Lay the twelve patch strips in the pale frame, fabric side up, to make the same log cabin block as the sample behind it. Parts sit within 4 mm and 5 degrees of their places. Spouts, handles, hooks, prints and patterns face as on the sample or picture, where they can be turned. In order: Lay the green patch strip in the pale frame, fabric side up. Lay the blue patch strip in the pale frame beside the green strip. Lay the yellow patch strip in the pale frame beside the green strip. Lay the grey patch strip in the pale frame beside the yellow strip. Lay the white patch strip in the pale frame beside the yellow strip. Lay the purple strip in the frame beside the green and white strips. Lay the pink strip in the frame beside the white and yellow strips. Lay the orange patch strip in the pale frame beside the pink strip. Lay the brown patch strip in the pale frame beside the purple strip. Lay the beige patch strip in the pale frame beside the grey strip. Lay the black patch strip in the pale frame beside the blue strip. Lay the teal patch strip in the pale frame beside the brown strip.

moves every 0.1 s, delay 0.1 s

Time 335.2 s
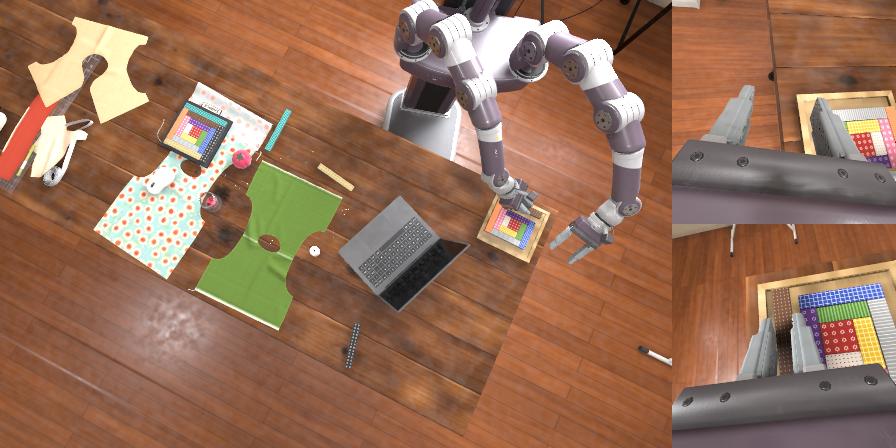C582 R668831307571562465456500410020e600757377 L685817269450562440423499563062e689745358

R496505499
R494501498
hold
R498500500500500500510
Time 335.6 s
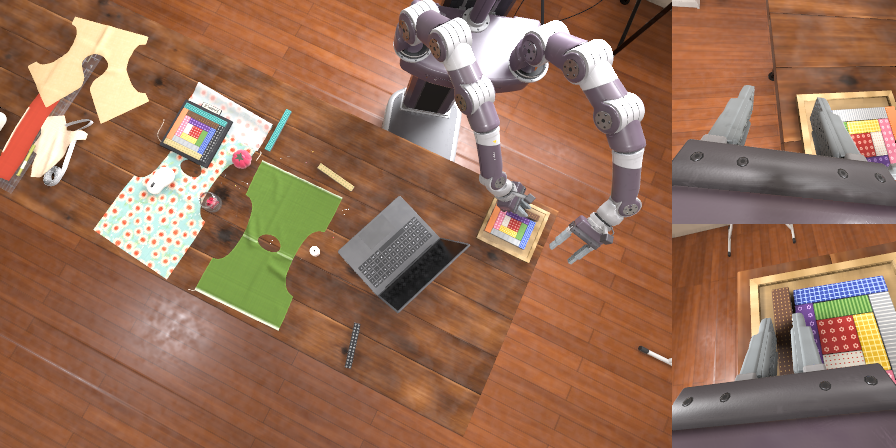C582 R667834306571561465456499410020e600758377 L685817269450562440423499563062e689745358

R499500501500500500508
hold
hold
hold
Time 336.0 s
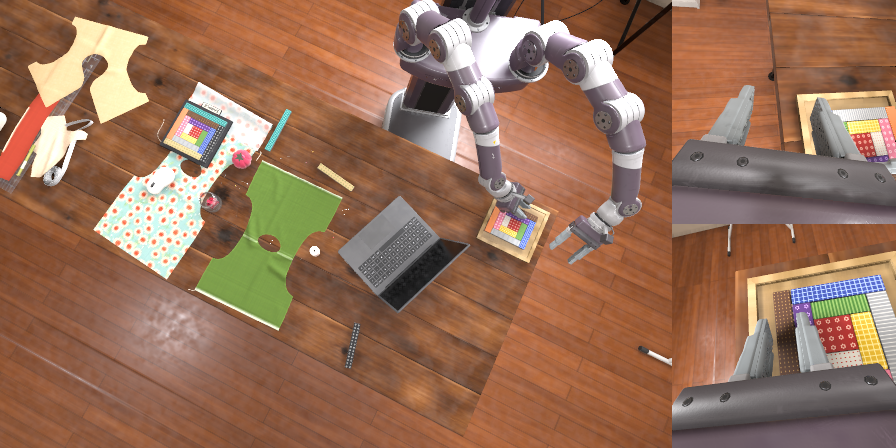C582 R667834306571562465456499410028e600759377 L685817269450562440423499563062e689745358

hold
R494487501
R486475499500500500534
R471472498
R458475497500499500500
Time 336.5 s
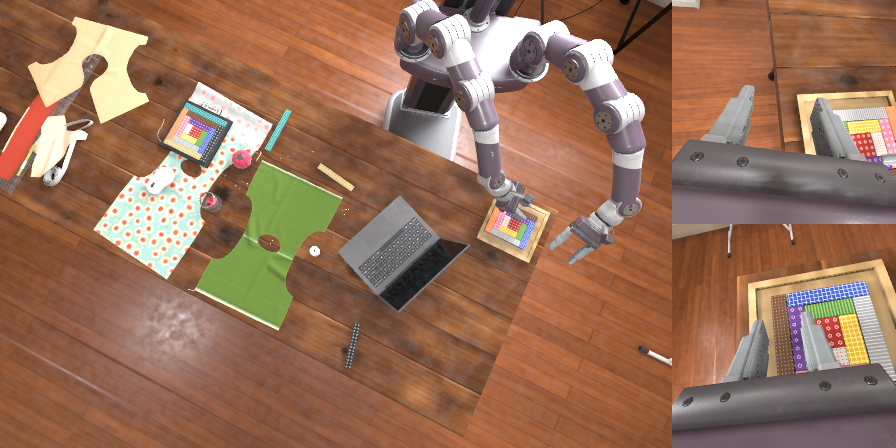C582 R661826305571561465456499410062e596751377 L685817269450562440423499563062e689745358

R449480497
R446486497
R446489499500499500500
R445491500
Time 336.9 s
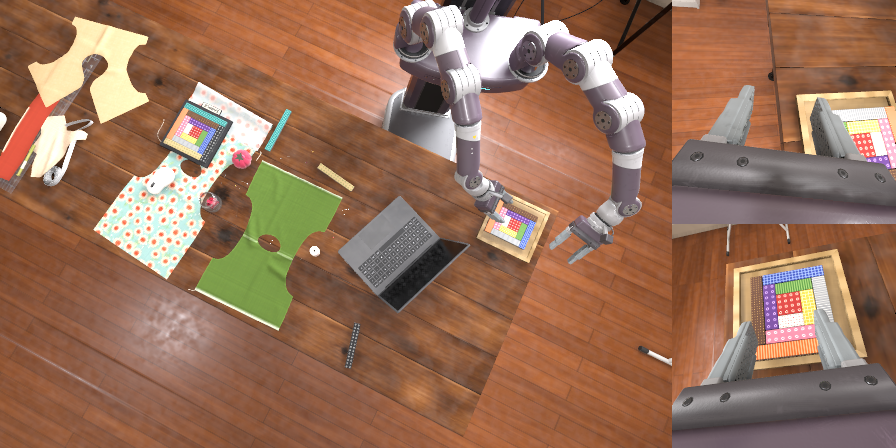C582 R639820304571561465457499410062e583742377 L685817269450562440423499563062e689746358

R444493502
R444494502
R445496504501500499500
R445497505
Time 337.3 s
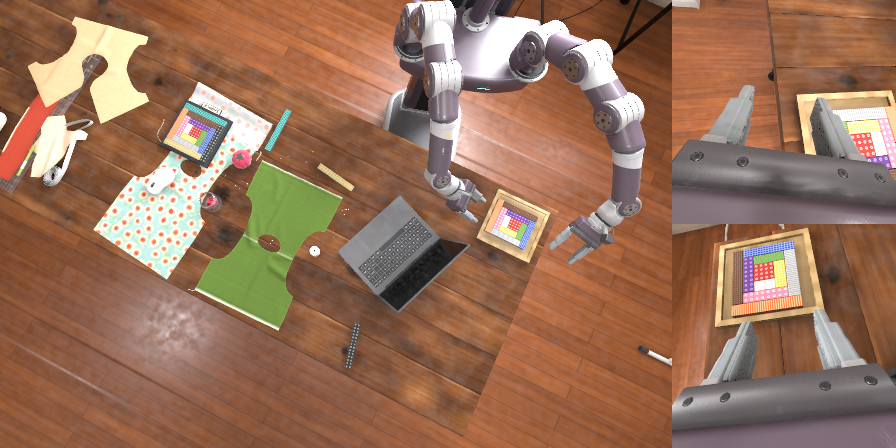C582 R615817305571561465457499410062e570738378 L685817269450562440423499563062e689746358

R444498507500501500500
R445498508
R445499509500501500500
R445499510500501500500
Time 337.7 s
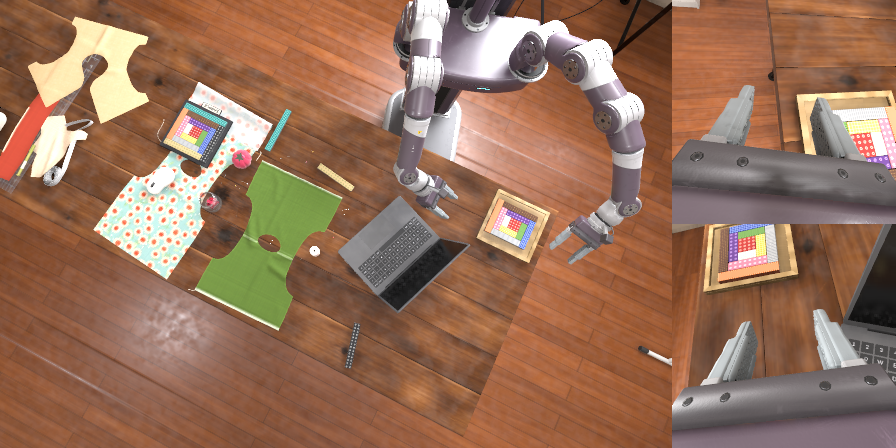C582 R591817308571561464456499410062e557736380 L685817269450562440423499563062e689746358

R445500511500502500500
R445500513
R446499514500502500500
R446500515500502500500
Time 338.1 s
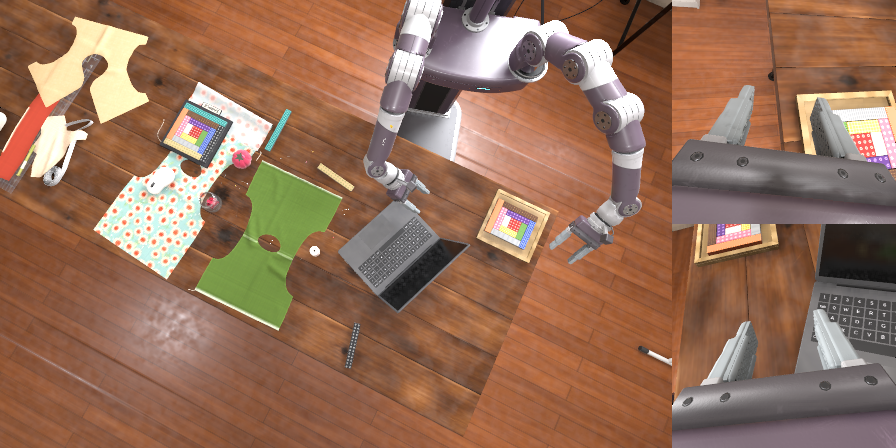C582 R568817313570561462453499412062e544736383 L685817269450562440423499563062e689746358

R446500516500502500500
R446501517500502500500
R448502519500502500500
R449502520500503500500
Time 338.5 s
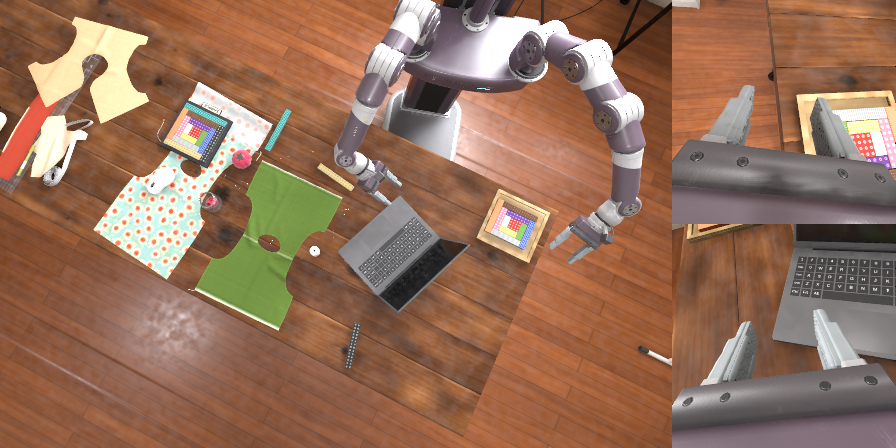C582 R545817320569560460450499413062e532738388 L685817269450562440423499563062e689746358

R449502520500503500500
R449503522500503500500
R449504524
R450505524500502500500
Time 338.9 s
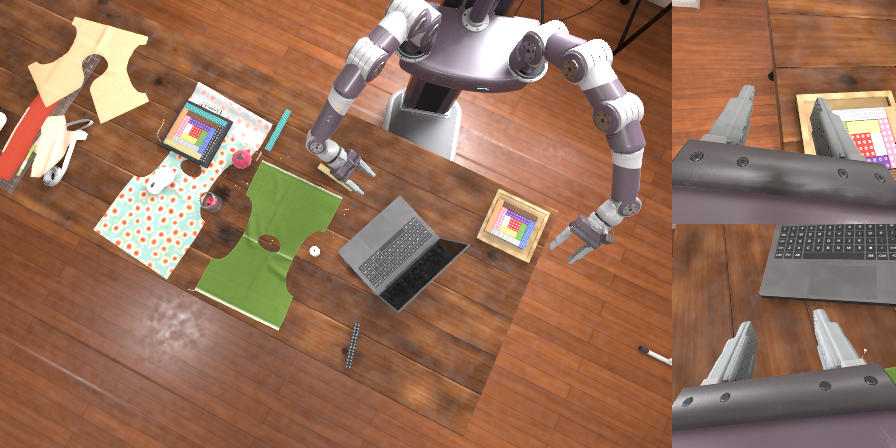C582 R523819330567560457447499415062e520741394 L685817269450562440423499563062e689746358

R451507525500503500500
R453508525500503500500
R457510524500502500500
R464511522
